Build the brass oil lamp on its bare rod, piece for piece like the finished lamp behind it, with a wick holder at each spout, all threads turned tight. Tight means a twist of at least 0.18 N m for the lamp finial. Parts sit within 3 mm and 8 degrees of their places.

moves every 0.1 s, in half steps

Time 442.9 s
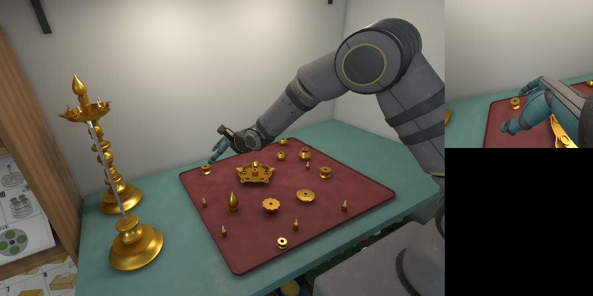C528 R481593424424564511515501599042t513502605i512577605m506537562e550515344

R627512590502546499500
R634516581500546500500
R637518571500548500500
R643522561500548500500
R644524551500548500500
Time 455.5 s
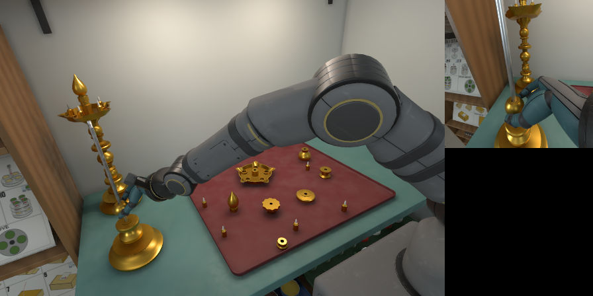C528 R427592363428565476468500595020t512516604i512560605m506538553e531523322

R501532502
R501516502
hold
R503500501
hold
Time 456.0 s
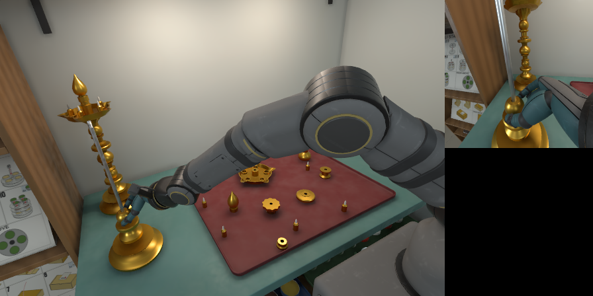C528 R427597363428565476468500595020t512516604i513560605m506538553e529525321

hold
Rt501508499i501492498
Rt500503500i500497500
Rt500499500i500501500
Rt500499500i500501500
Rt500498500i500502500
Rt500498500i500502500
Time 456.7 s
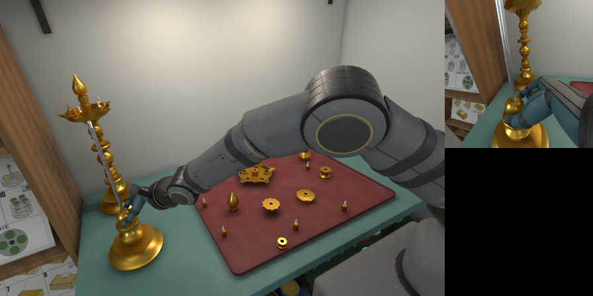C528 R427597363428565476468500595024t512513604i512563605m506538553e529525321

Rt500495500i500506500m500500501
Rt500494500i500508500m500499504
Rt501496500m500500505
Rm500500505
Rm500500505
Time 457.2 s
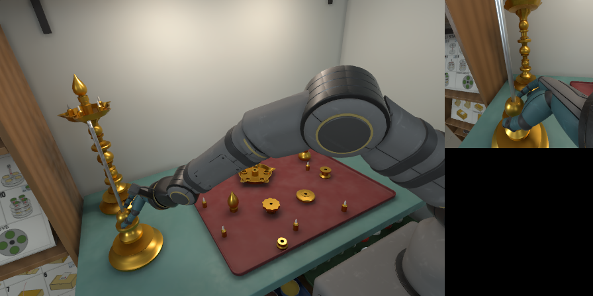C528 R427597363428565476468500595033t513508604i512570605m506538558e529525321

hold
Rm500499503
hold
R504496503
R516478509
R533460518
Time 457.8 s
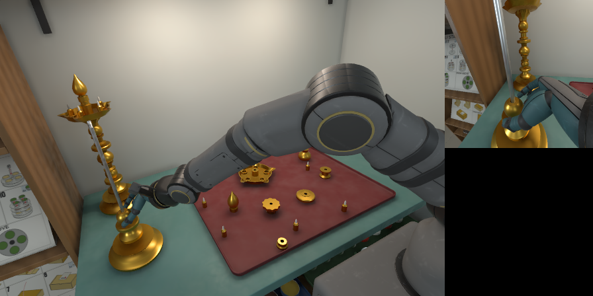C528 R428596363428565476468500595033t513508604i512571605m506537562e530525321

R547452540500502500500
R556458565500506500500
R552488595500512500500
R542518618500518500500
R534542632500522500500
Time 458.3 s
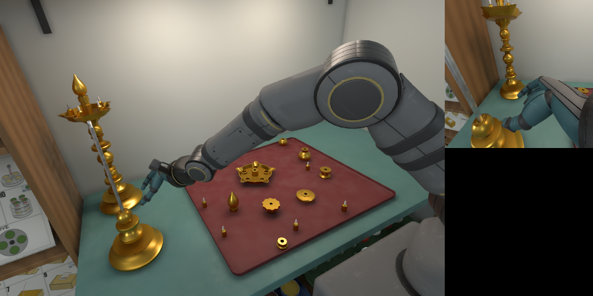C528 R437592378426565480474500597033t513508604i512571605m506537562e536519328

R528554638500524500500
R529558639500524500500
R534556641501526502500
R543550641501526502500
R556542638501524502500
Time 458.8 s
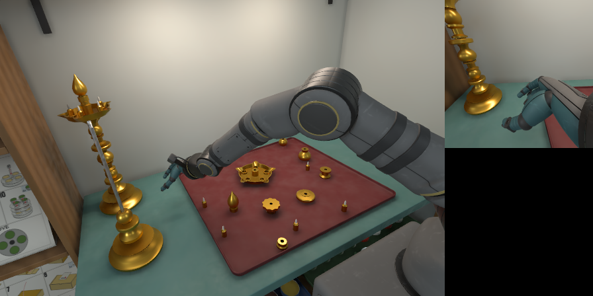C528 R443603405424565493490499599033t513508604i512571605m506537562e532529340

R570532635498524501500
R583522630498524501500
R594508622500522500500
R604498614501522502500
R612490607501522502500e542490543
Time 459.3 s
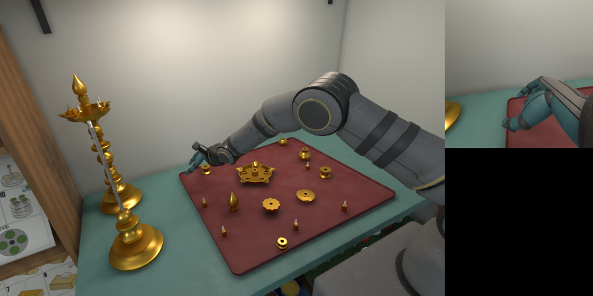C528 R459606429424564504505500600033t513508604i512571605m506537562e537533351

R612488603500520500500e543490540
R598498590500518500500e537500539
R575514578500514500500e527516537
R542534555500510500500
R515544535
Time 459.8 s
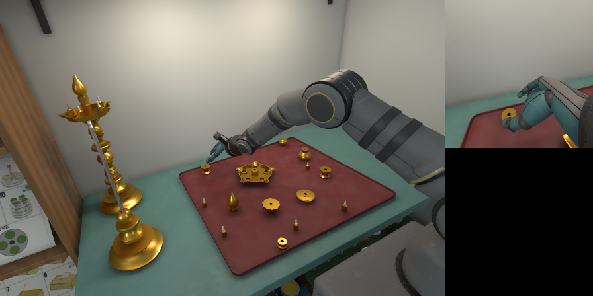C528 R475608445424564511515500599033t513508604i512571605m506537562e543534359

R501538518
R498524508
hold
hold
hold
hold
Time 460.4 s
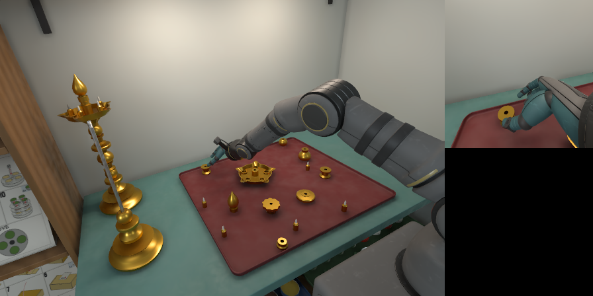C528 R474612446424564512516500599033t513508604i512571605m506537562e542539361

hold
hold
R500498500
hold
hold
R502498499
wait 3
R489516501t500501500
R478532505t500505500i501496500
R469542506t500501500i501498500
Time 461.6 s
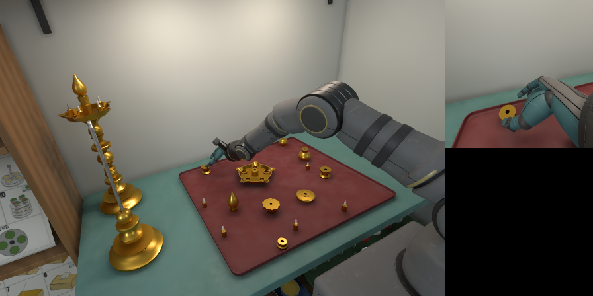C528 R473613446424564512516500599031t513509604i512570605m506537562e541540361

R471542505t500504500i501496500
R479530503t500499500i500501500
R489516501
hold
hold
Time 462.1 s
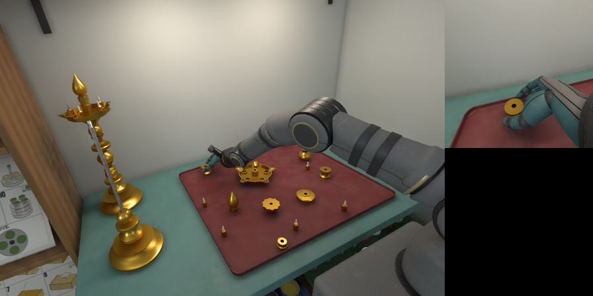C528 R469619447424564512516500599030t513510604i513569605m506537562e538547361

hold
R501498502498500501500t500503500i500497500
Rt500505500i500495500
Rt500505500
Rt500504500i500495500
Rt500504500i500495500
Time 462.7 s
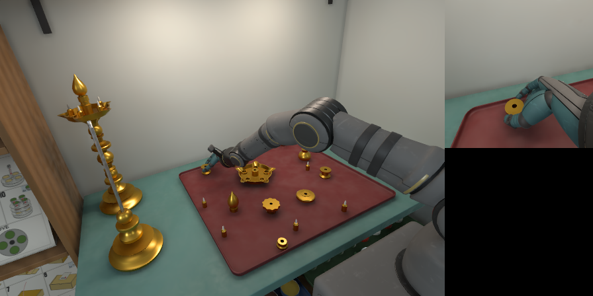C528 R469619447424564512516500599024t513514605i513565605m506537562e539547362

Rt500504500i500495500
Rt500504500i500495500
Rt500502500i500498500
R502500499t500506499i500494499m500500499
Rt500510498i501490498m500500497
R502496499t500511497i501489497
R500474500t501512498i502487497m500500497
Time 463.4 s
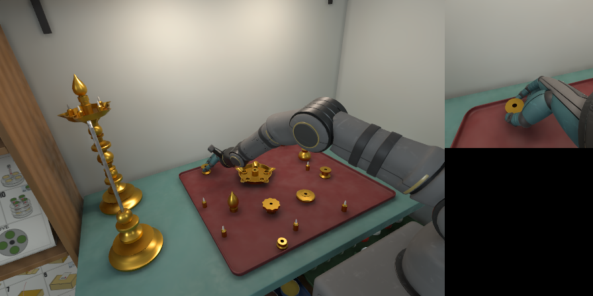C528 R469619447424564512516500599018t513517604i513560605m506537560e539547362

R496446497m500500497
R485410490500502500500
R475386480500504500500m500500497
R459370468500506500500
R448366460500506500500
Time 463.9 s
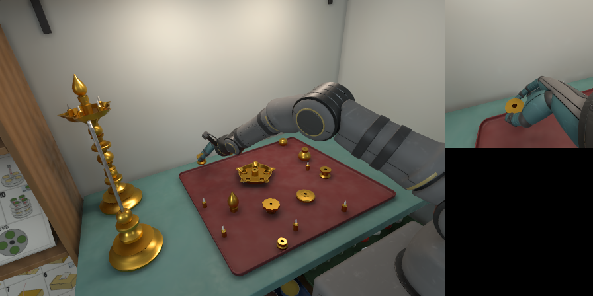C528 R465604445424564513517500599018t512517605i513559605m506537555e538538357

R444364456m500500498
R441364455500504500500
R442362452
R442364448m500501499
R444366440500498500500
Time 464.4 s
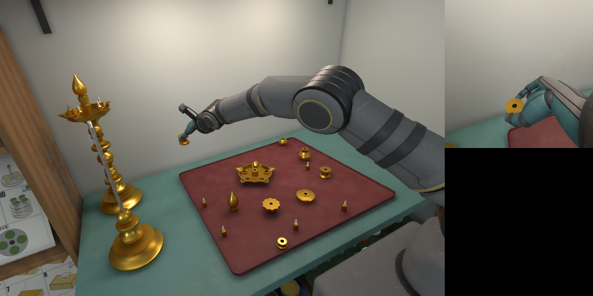C528 R454578436425564515520500598018t512517605i513559605m506537553e535530346

R446372431500496500500
R450376422500492500500
R455380415500488500500
R461388405500484500500
R465394396500480500500
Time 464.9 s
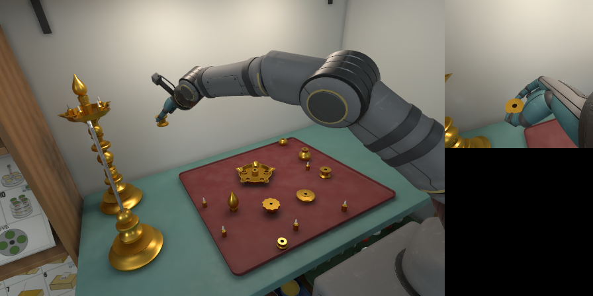C528 R444554421424564511514500599019t512517605i513559605m506538553e536523338

R470402387500476500500
R474410382500472500500
R478416377498468501500
R481420374498466501500
R481422371498462501500
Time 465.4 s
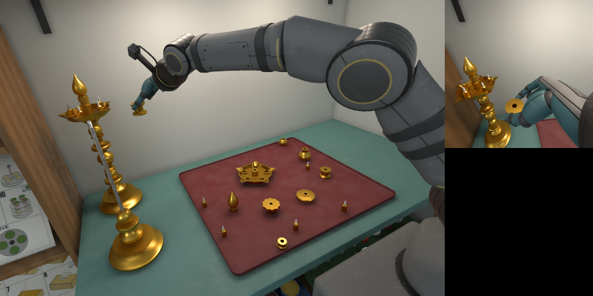C528 R438537398423564497496501600019t512517605i513559605m506538553e542514330

R481424374500460500500
R478432377500460500500
R473444385500464500500
R465462396500472500500t503512498i501489498
R461480408500480500500
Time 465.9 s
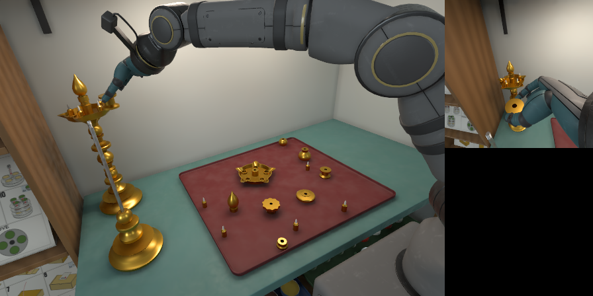C528 R433525374426564479473500596019t513517605i513559605m506538553e546510327

R462500427
R468512447
R480514468498498501500
R491508484
hold
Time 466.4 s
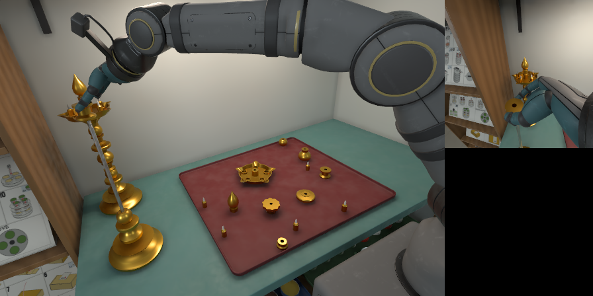C528 R427526363428564475468501595019t514517605i513560606m506538553e544512324

Rt500512497i501488497
hold
hold
hold
R504502503
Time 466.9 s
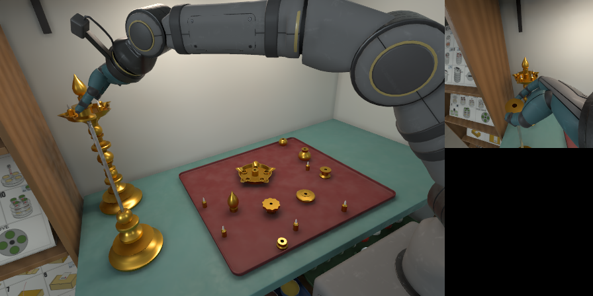C528 R427527363427564475468501595018t514517604i513559606m506538553e544512324

R504504503
R503506501
R503506501
R503508501
R503510501
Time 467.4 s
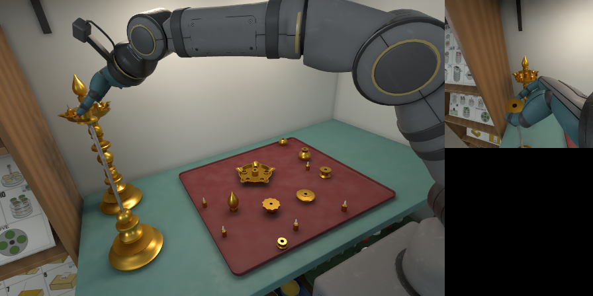C528 R427528363427564475468501595018t513517604i513559606m506538553e544512324

R504512503
R503512501
R503514501
R501514502
R501516502
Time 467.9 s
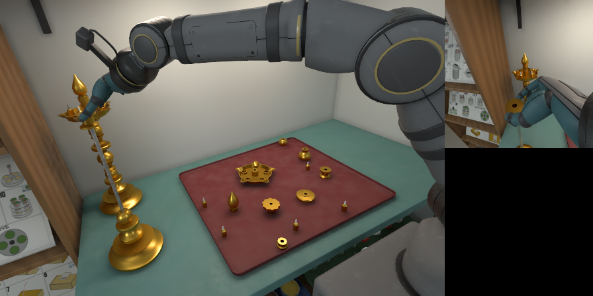C528 R427531363427564475468501595018t513517604i513559606m506538553e545511324

R502512504
hold
hold
hold
hold
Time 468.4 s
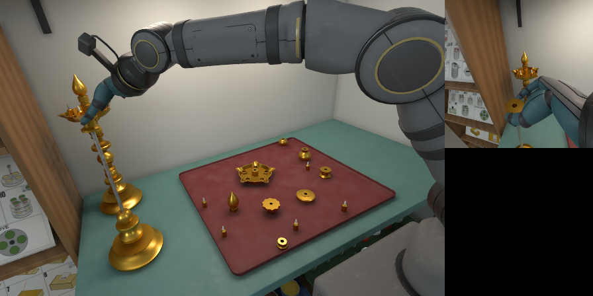C528 R427532363427564475468501595019t513517604i513559605m506538553e545511324

R503530501t500512498
R503564501
R503604501
R503628501
R503642501
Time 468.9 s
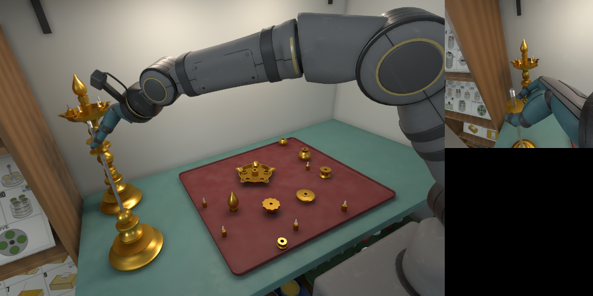C528 R427548363427564475468501595019t513517604i513559605m506538553e544511323

R503648501
R504650503
R504650503
R504636503
R503618501
